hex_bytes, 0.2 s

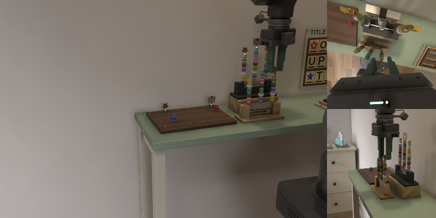R 348 256 1129, -1 100 0, 83 1 56, 34. Camera 1262, 0 33 95, 100 1 0

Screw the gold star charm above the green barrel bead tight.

7FB8007F98007FC673B12
